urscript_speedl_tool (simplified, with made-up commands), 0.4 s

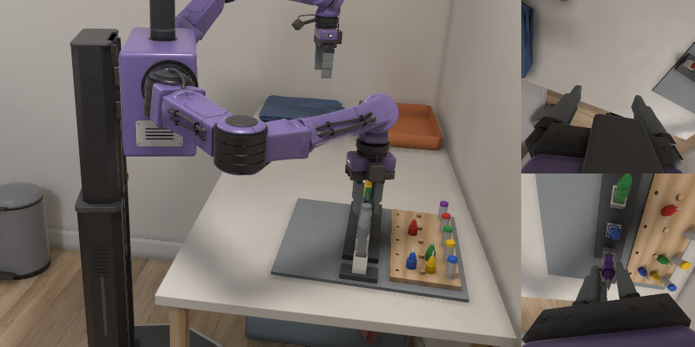R 251 572 1218, 0 100 0, 99 0 15, 29. L 198 404 1794, 0 100 0, 11 0 -99, 94. Base. Camera 1506, 1 38 92, 100 -4 0

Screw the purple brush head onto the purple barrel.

right: speedl(in_tool([-0.001, 0.001, 0.001, -0.01, 0.00, -1.92]), a=5)
right: rq_move(254)
left: speedl(in_tool([0.000, 0.000, 0.000, 0.00, 0.00, 0.00]), a=5)
left: rq_move(0)
set_base([0.000, 0.000, 0.000])
